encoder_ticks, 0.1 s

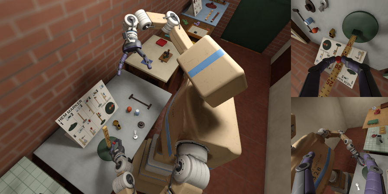R joints 120 42 -96 96 -16 63 -146, 325 -53 663, -35 85 -39, 89 17 -42, 126, tips 0 -74 146, 0 74 147. L joints 25 53 -63 118 -20 -26 4, 370 139 202, 49 -60 -64, 33 80 -50, 10, tips 0 11 145, 0 -15 146. Torso joints 643. Base. Camera 203 425 1121, 6 -60 -79, -96 -24 11
3415,2522,950,3146,1864,2769,391,126,0,-74,146,0,74,147,2338,2649,1336,3389,1824,1750,2094,10,0,11,145,0,-15,146,643,0,0,2048

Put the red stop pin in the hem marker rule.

3415,2522,950,3145,1864,2769,391,126,0,-74,146,0,74,147,2347,2640,1337,3377,1814,1752,2098,0,0,-4,138,0,7,135,643,0,0,2048
